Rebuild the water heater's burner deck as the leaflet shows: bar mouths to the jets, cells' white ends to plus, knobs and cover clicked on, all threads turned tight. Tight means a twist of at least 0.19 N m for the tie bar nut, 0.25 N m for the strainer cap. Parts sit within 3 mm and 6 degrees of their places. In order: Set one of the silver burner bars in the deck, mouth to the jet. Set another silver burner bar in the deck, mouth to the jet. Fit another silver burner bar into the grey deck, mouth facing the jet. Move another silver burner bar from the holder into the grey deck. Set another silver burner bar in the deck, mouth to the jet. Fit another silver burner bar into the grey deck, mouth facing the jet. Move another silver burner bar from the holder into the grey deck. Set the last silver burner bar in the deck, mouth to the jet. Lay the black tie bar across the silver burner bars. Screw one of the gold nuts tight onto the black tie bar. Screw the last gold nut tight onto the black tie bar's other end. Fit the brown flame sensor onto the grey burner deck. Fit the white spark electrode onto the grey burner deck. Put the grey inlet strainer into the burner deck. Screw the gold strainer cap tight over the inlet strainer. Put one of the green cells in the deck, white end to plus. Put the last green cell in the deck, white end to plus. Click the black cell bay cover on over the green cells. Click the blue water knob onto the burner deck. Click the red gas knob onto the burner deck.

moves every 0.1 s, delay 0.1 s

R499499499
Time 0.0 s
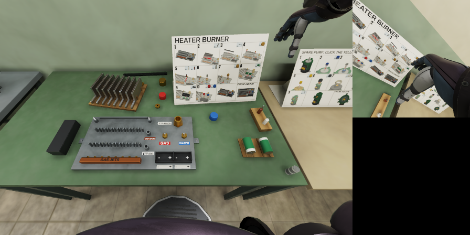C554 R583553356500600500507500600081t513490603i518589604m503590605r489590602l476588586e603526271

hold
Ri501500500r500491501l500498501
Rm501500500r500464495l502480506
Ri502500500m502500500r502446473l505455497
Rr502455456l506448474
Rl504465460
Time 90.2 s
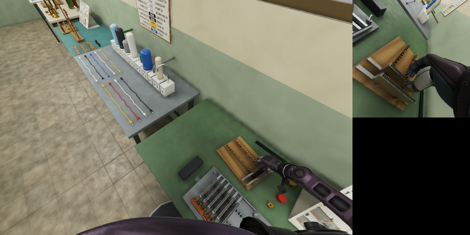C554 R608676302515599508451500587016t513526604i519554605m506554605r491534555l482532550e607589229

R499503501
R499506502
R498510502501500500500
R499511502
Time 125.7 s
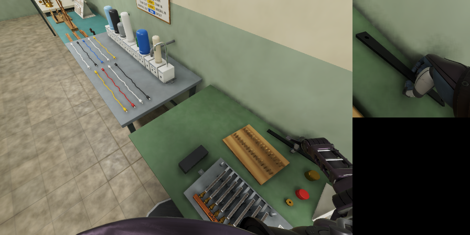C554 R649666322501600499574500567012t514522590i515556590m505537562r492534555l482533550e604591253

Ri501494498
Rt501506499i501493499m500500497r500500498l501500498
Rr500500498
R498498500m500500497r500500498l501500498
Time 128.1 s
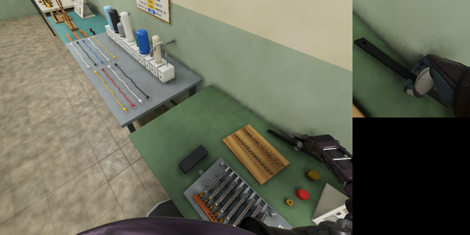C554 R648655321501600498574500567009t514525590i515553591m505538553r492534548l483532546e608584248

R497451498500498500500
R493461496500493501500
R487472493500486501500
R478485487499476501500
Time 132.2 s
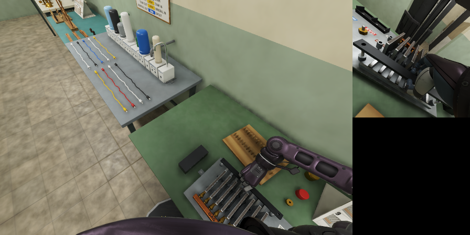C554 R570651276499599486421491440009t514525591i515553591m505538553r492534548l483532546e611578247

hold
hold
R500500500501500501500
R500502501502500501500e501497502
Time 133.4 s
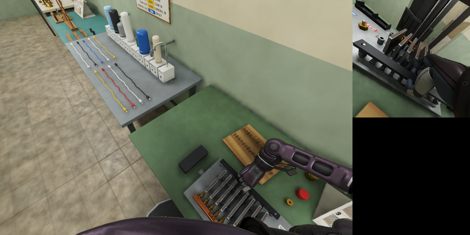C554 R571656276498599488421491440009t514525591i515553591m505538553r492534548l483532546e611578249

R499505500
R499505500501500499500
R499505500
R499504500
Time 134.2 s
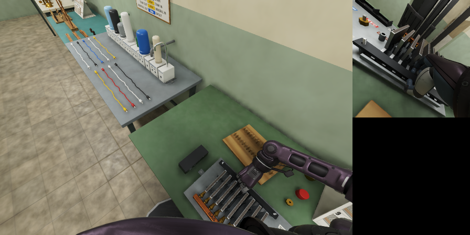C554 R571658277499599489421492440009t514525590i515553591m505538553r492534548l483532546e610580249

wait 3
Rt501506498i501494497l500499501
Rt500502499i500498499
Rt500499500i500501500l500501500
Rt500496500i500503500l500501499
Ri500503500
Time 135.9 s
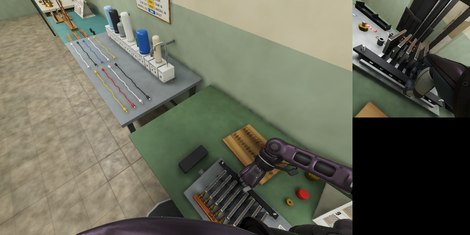C554 R571650276499599489421493440014t514522590i514557592m505538553r492534548l483532546e612575247

R499469500
R499478500m500499504r500500503l500500501
R499485500i500500501m500498506r500499503
Rt500499500m500498506r500499503
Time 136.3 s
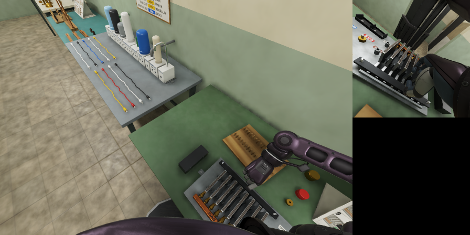C554 R570640276499599489421493440014t514522590i514558591m505537556r492534550l483532547e614570246

Rm500500505r499500504l500500501
Rm500500504l500500502
hold
Rt501500500m500500502r500500502
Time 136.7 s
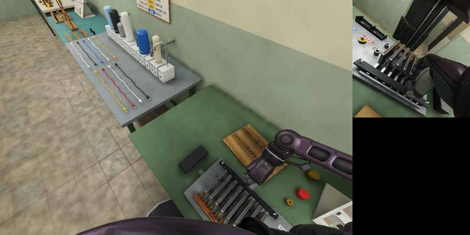C554 R571640276499599489421492440014t514521590i514558592m505536562r491534554l482532549e614570246

Rt501500501i500501501
Rt501495507i500507508m499501510
Rt500484513i501519513m499510528
Rt501475512i502527511m499535540l500500501
R499499500t499474507i505523505m501547534
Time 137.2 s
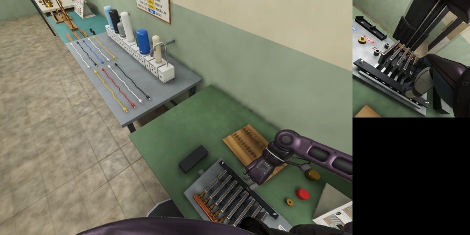C554 R571640276499599489421492440041t515507602i515577605m504544589r492534555l482532549e614570246

Rt498483501i503510500m501543517
Ri504504499m501525503
Rt499497499m500511499
hold
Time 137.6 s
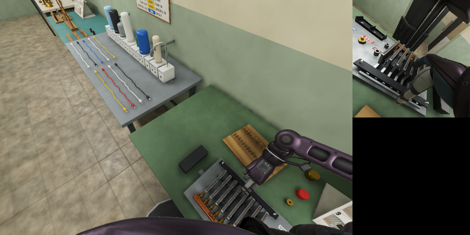C554 R571640276499599489421492440081t513490603i519587605m505588606r492534555l482532550e614570246

hold
hold
R496499504500504499500t500516501i500488501m500488500
R492498509501509498500t500517501
R485495518502519497500t500515501i500487500m500488500
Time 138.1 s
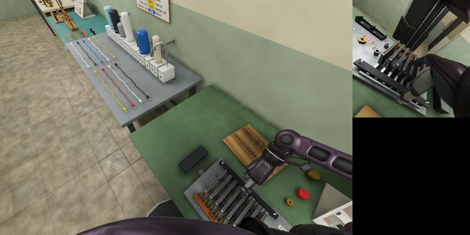C554 R570639277499599489419493442074t513497604i520583606m505584605r492534555l482532550e614570246

R479494526503528497500t500513500i500490500m500488500
R474493533503536497500t500507500i500488500m500488500
R472493538502541499500t500504500i500493500m500492500
R472493541501543502500t500507500i500498500m500500499l500501500
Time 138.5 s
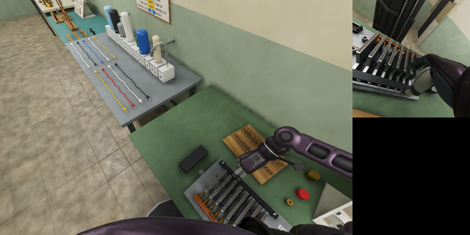C554 R562637288500600492403498476045t513511604i520568606m505569605r492534555l482532550e614570247

R473494541500543505500t500503500i500497500m500496500
R475496541500543508500t500504500m500497500
R477497541500542512500t499500500
R481499542500541516500t500504500i500498500e497508504
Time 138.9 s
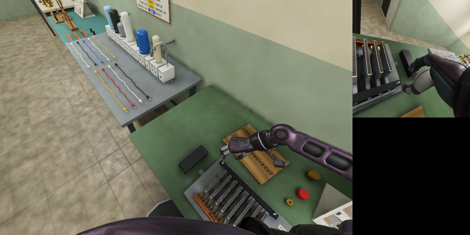C554 R553635303489599494405492531037t513515604i520565605m505565605r492534555l482533550e613573248

R486501541499539518500t500499500m500499500
R492504538500537519500t500499500
R499508533501533519500
R509511526503528517500
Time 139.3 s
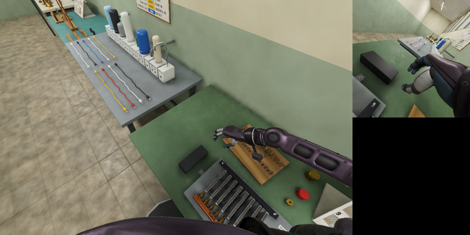C554 R548636319466594504436473572036t513515604i520564605m505564605r492534555l482533550e611577249

R517513518504524513500
R526514509505519508500
R532513501506514504500
R538510493507509500500
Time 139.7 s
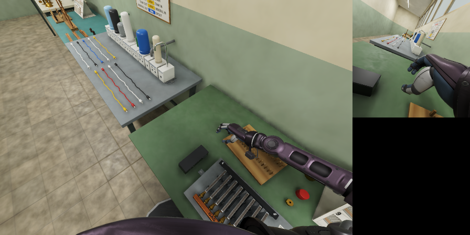C554 R555640326455587521465461585036t513515604i520563605m505564605r492534555l482533550e609585242

R541506487507506496500
R544501482508504494500
R546497477509502492500
R547492471510500490500
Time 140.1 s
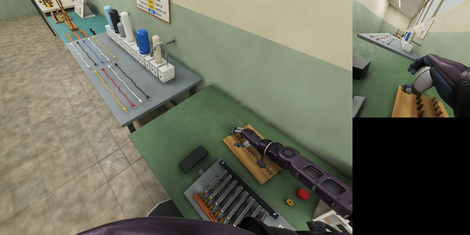C554 R571642321460586532469454584036t513515604i520563605m505564605r492534555l482533550e607589227

R548488466510498489500e495494457
R546486460508496488500e496488458
R542485456505496487500
R537487451500496486500e493484458
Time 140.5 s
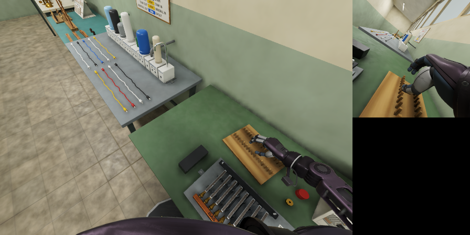C554 R589638308472586542460450577037t513515604i520563605m505564605r492534555l482533550e605586210

R533491447494496486500e488488459
R528497445488498488500e485491462
R525503444483501489500e484492466
R523507445479505491500e484493470
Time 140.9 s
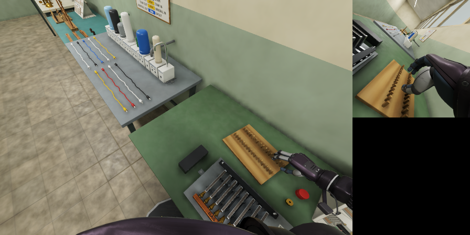C554 R603635287486593534450464579037t513515604i520563605m505564605r492534555l482533550e600581195

R522510447477508492500e483497474
R518511454479510493500e484502480
R514515463482509495500e485509487
R509525477488506496500e485521497
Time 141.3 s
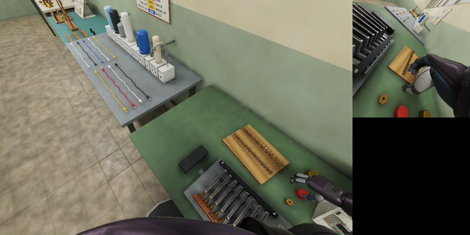C554 R611638267498600509456491589037t513515604i520563605m505564605r492534555l482533550e594581187

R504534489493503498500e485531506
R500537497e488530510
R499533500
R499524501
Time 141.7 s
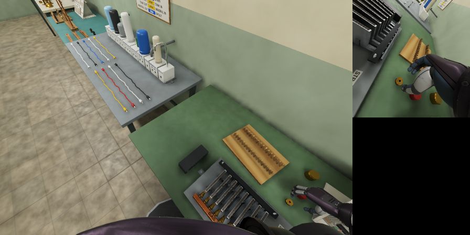C554 R613651262500600500460500591037t513515604i520563605m505564605r492534555l482533550e589591189

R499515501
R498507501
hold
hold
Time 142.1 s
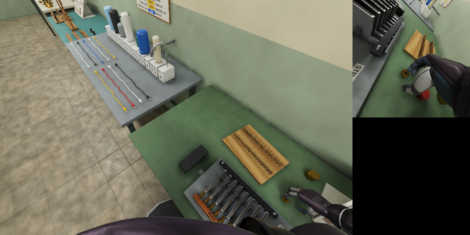C554 R613656262500600500460500591037t513515604i520563605m505564605r492534555l482533550e588593190

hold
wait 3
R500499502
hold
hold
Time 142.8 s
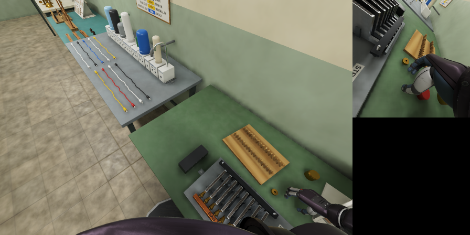C554 R613656262500600500460500592037t513515604i520563605m505564605r492534555l482533550e588593190

R499500501
hold
R498499501
R497496502500501500500
R493493505500503500500
R484494512500506500500
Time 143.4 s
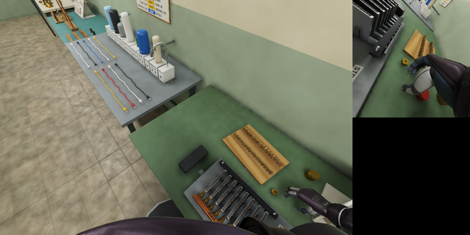C554 R612655263500600500461500592037t513515604i520563605m505564605r492534555l482533550e588593190

R476498519500510500500
R473501521500511500500
R477502518500510500500
R484504512500506500500
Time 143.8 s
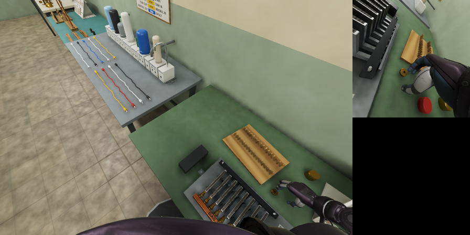C554 R604655269500600500473500596037t513515604i520563605m505564605r492534555l482533550e586595189

R492505506500503500500
R496504502
R499502501
hold
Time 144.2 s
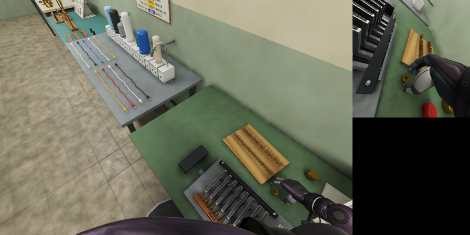C554 R602657271500600500476500597037t513515604i520563605m505564605r492534555l482533550e585597190

R499500501
hold
R499502501
R499507501
R499510501
R499511501500501501500
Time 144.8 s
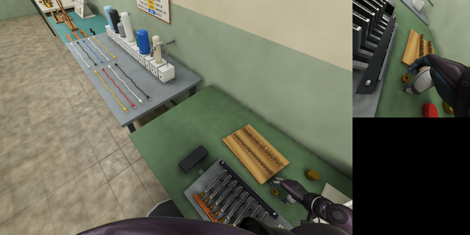C554 R602658271500600500476500597037t513515604i520563605m505564605r492534555l482533550e584598190

R499507501
R499504501
hold
hold
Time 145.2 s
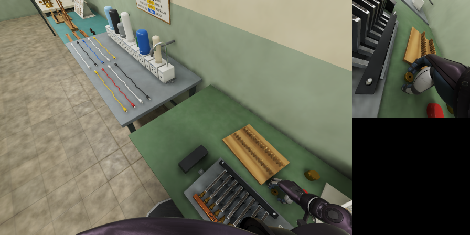C554 R602661271499600500476500597037t513515604i520563605m505564605r492534555l482533550e584599191

hold
Rt501508500i498497500m498497501
Rt501510500i499493499m498494498
Rt501513498m499494498
Rt501513498i500493499m500494498
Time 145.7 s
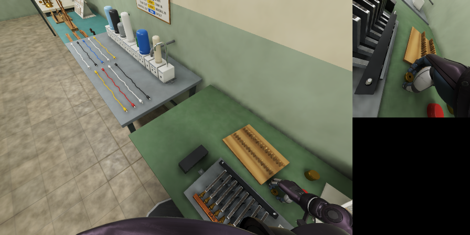C554 R602661271499600500476500597023t513523604i519558605m503559604r492534555l482533550e584599191

Rt502512497i500494498m500494497
Rt501512497m500494497
Rt500512497m500494498
Ri500494499m500494498
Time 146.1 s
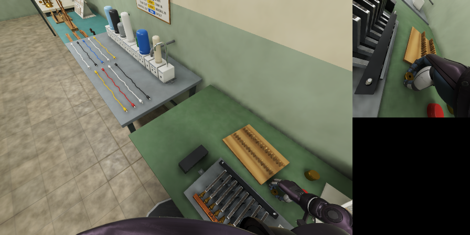C554 R602661271499600500476500597017t514527604i519558604m503556602r492534555l482533550e584599191

Rt499513496m500494497
Rt499513496
hold
hold
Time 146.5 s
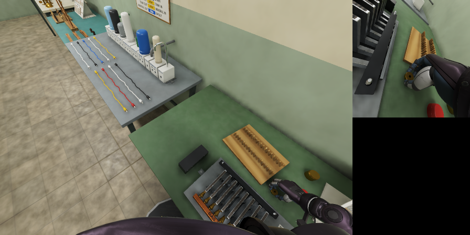C554 R602661271499600500476500597017t513527604i520558605m502555602r492534555l482533550e584599191

R499493500
R499485500
R499471501
R499461501
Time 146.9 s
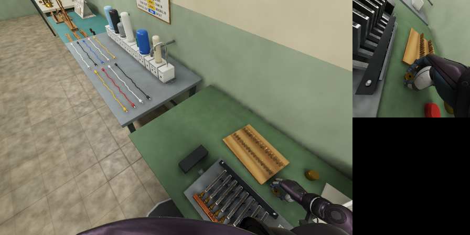C554 R602656271499600500476500597017t512527604i520558605m502555602r492534555l482533550e585597190

R498456502500499500500
R496459503500498500500e505491496
R489470506500494500500e501501503
R482482511500490500500e503505508
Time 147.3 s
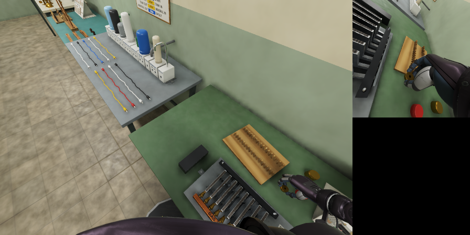C554 R600640272500600500473500596017t512527604i520558605m502555602r492534555l482533550e587593188

R473492516500485500500e509503513
R467497520500482500500
R463500522500480500500
R462500523500479500500
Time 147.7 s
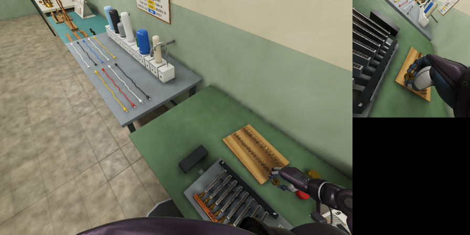C554 R589639278500600500453500588017t512527604i520558605m502556602r492534555l482533550e591594194

R461500523500478500500
R461500523500479500500e524495534
R461500523500479501500e523495538
R461500522500479501500e519498541
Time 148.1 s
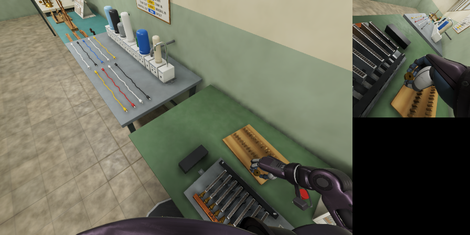C554 R575639287500600500430500572017t512527604i520558605m502556602r492534555l482533550e600593207

R462499522500479501500e512504543
R462499522500479500500e507508544
R465499520500481500500
R469500518500483500500e500509539
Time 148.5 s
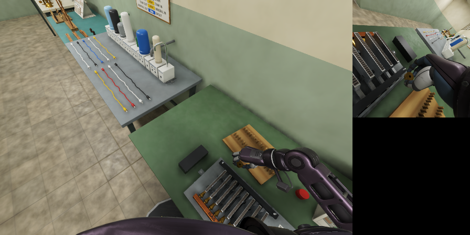C554 R561639294501600499414501550017t512527604i520558605m502556602r492534555l482533550e603595223

R474504515500486501500e497508532
R479508512500489501500e498506525
R487516507500493501500e498503515
R493522503e497504506
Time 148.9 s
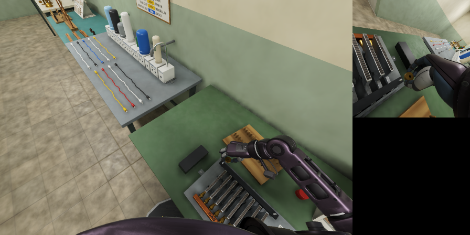C554 R553642299500600499407501536017t512527604i520558605m502556602r492534555l482533550e602598233

R498520501501499500500
R499514500
R499507500
hold
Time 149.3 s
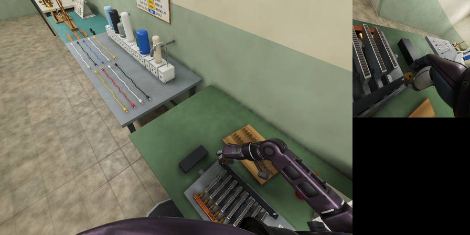C554 R553648299500600500406500535017t512527604i520558605m502556602r492534555l482533550e601599233

hold
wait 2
R499500501499500500500
R500500501499501500500
R500501501499501500500
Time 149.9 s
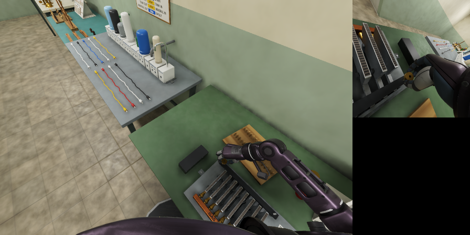C554 R553649300500600499407500536017t512527604i520558605m502556602r492534555l482533550e601600234

R499502500
R499504500
R499505500
R499506500
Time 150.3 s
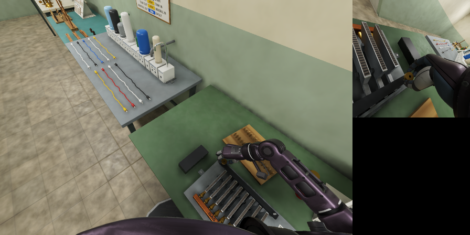C554 R553650300500600498407500536017t512527604i520558605m502555602r492534555l482533550e600600234

R499506500
R499505500
hold
hold
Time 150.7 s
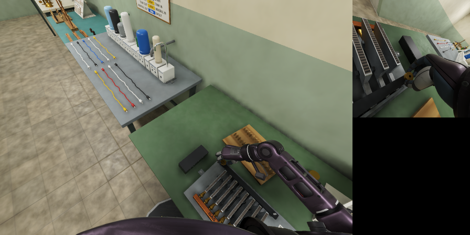C554 R553652300500600498407500536017t512527604i520558605m502555602r492534555l482533550e600601233

Rt501511497
Rt500505499i500498500m500498499
Rt500499500i500501500m500501500
Rt500498500i500502500m500502500
Ri500502500m500502500
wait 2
Ri500498500
hold
R499499492
R498498482501500500500i500498500m500497500
R500498487m501495500
